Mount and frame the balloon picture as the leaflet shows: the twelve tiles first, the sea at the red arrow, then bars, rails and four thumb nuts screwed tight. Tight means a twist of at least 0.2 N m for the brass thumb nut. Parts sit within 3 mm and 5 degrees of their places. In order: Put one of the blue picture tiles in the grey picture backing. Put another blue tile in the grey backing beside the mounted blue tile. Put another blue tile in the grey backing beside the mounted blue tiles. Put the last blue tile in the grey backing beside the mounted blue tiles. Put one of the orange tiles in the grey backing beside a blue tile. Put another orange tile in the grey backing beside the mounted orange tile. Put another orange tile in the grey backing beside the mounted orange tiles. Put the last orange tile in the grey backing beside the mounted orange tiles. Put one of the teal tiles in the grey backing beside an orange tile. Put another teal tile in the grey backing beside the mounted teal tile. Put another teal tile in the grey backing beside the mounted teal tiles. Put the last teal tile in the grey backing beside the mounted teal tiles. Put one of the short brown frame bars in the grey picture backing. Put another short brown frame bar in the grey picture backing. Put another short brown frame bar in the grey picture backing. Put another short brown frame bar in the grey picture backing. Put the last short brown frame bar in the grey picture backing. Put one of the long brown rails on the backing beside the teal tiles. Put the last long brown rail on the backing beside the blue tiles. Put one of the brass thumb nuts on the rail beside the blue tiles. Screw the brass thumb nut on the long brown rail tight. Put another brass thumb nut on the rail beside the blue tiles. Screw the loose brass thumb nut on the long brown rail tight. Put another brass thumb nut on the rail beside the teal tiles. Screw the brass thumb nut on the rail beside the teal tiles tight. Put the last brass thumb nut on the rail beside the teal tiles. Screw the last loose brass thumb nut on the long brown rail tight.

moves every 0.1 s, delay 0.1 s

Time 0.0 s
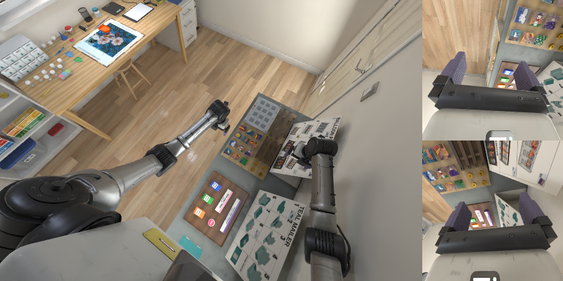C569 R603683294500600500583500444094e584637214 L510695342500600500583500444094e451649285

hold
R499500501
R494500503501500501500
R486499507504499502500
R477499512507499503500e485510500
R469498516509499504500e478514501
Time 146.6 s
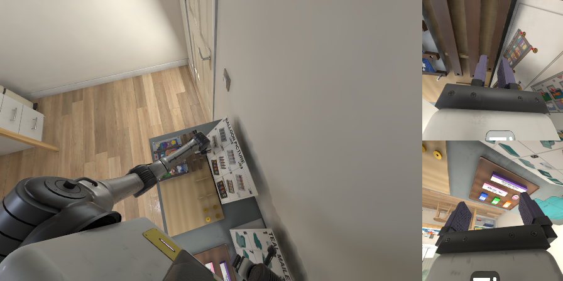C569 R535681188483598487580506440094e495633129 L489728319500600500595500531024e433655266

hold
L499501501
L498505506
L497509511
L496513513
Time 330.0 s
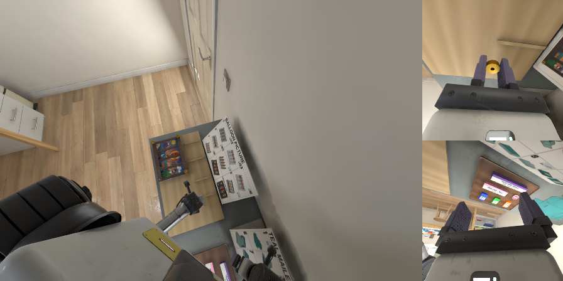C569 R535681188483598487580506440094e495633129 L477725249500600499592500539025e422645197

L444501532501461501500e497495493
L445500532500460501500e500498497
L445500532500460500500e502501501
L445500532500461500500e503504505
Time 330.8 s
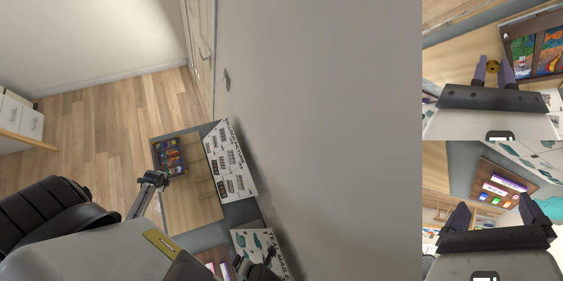C569 R535681189483598487580506440094e495633129 L432725274500600500508500600025e423647200

L485509509501489500500
L494507504
L498503502500499501500
hold
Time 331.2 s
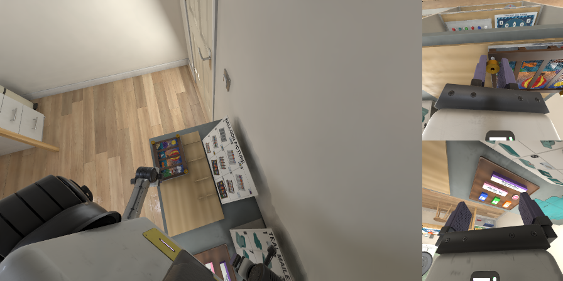C569 R535681188483598487580506440094e495633129 L426728277500600501494499600025e423648202

hold
hold
L501501499
L501503499
L501504500
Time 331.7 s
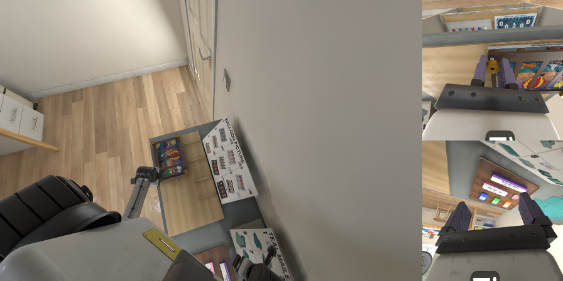C569 R535681189483598487580506440094e495633129 L426728277500600500493500600025e424648202

L500505500
L500506500
L500506500
L500504501
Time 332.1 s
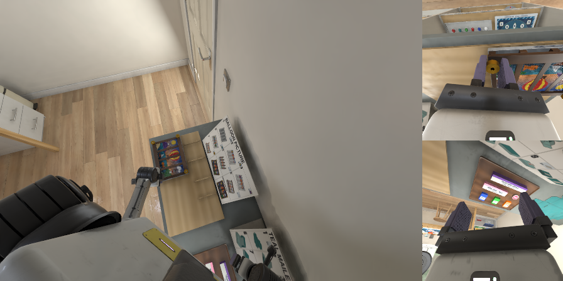C569 R535681188483598487580506440094e495633129 L426731277500600500493500600025e424649203

L500500500
hold
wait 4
L500500501500523500500
L500500501500547500500
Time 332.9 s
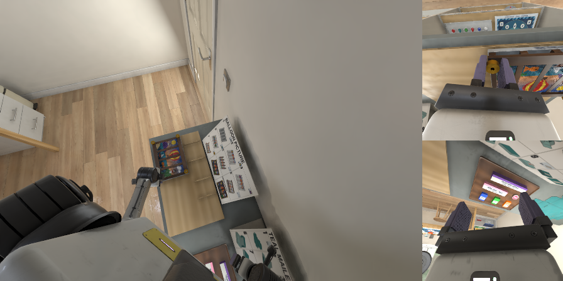C569 R535681188483598487580506440094e495633129 L426731277500600500495500600025e421649203

L500500501500559500500
L501500501500560500500e443489521
L501500501500560500500
L501500501500560500500
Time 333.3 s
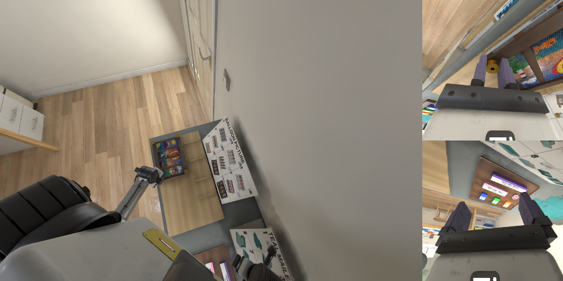C569 R535681188483598487580506440094e495633129 L426731277500600500569500572025e399644211

L501500501500560500500
L501500501500560500500
L501500501500561500500
L501500501500560500500
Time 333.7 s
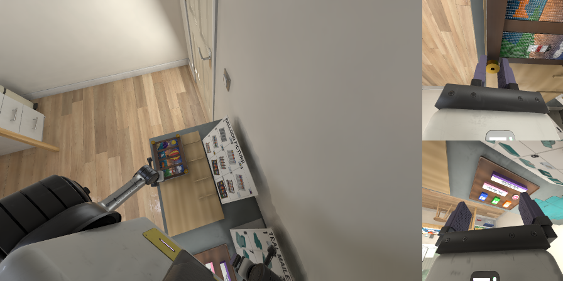C569 R535681188483598487580506440094e495633129 L426731277500600500600500496025e382638226

L501500501500560500500
L501500501500560500500
L501500501500561500500
L501500501500561500500
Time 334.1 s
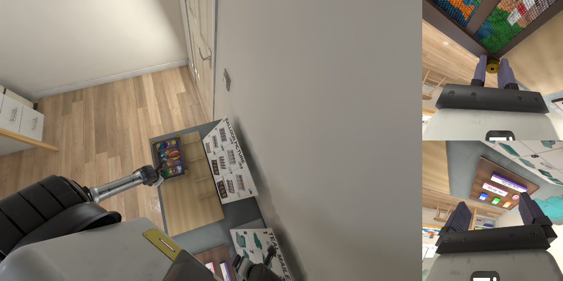C569 R535681188483598487580506440094e495633129 L426731277500600500563500422025e372632245

L500500501500560500500
L500500501500560500500
L500500501500560500500
L500500501500560500500
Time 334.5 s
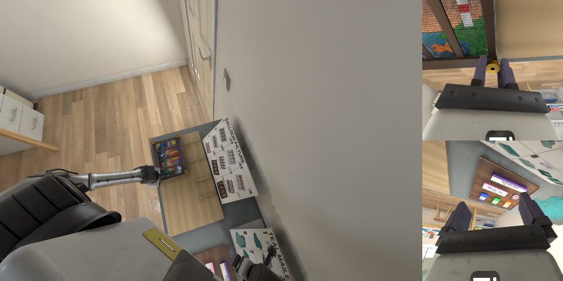C569 R535681188483598487580506440094e495633129 L426731277500600500484500401025e370627262

L500500501500560500500
L500500501500560500500
L500500501500560500500
L500500501501560500500
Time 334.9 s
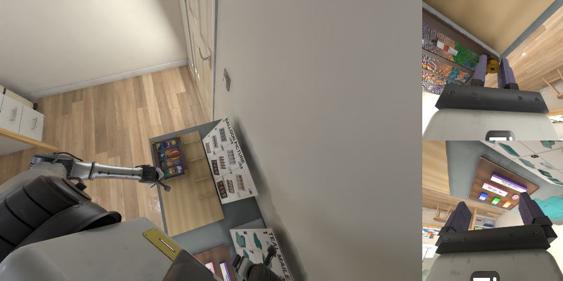C569 R535681188483598487580506440094e495633129 L426731277500600500415500447025e372623275

L500500501501560500500
L500500501500561500500
L500500501500560500500
L500500501500556500500
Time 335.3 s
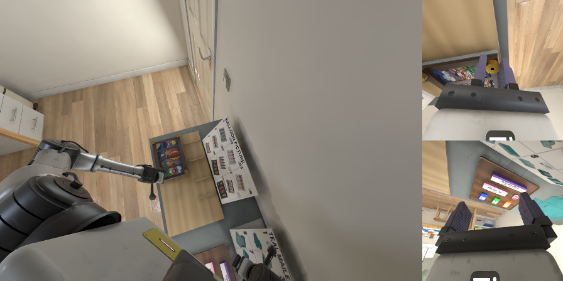C569 R535681188483598487580506440094e495633129 L426731277500600500404500529025e376621285

L500500501500536500500
L500500501501515500500
hold
L500500501500500500500
